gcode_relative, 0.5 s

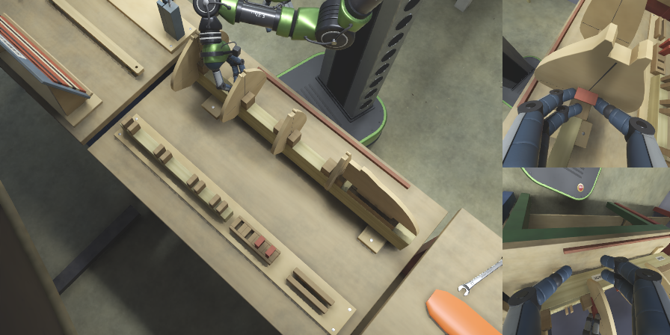R 228 -71 142, 29 50 -81, -48 81 33, 41, tips 0 -29 145, 12 29 147, -12 29 146. L 449 46 184, -20 55 -81, 86 50 13, 19, tips 0 19 144, 12 -22 147, -12 -12 145. Base. Camera 783 665 1424, -18 -29 -94, -84 54 -1

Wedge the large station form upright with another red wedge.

T1 G91 G1 X0.0 Y0.0 Z0.0 A0.0 B0.0 C0.0 S41.1
T2 G91 G1 X-0.1 Y0.3 Z-5.7 A-0.2 B0.0 C0.0 S4.1
T2 M100 (thumb) 0.0 3.4 1.4
T2 M100 (index) 0.0 -5.3 1.8
